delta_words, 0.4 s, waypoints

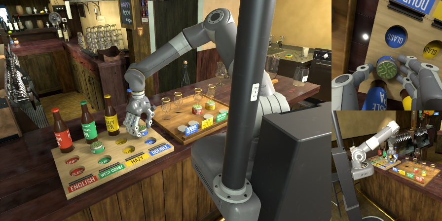R -144 570 920, -1 100 -1, -65 -1 -76, 72, tips 0 -48 176, 30 36 178, 0 47 178, -30 38 178. Base. Camera 622, -2 46 89, 100 4 0

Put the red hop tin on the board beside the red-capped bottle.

R right 24 up 38 away 13 tipaway 0 close 4t500502500i500509499m500497500r500507500 B500500500
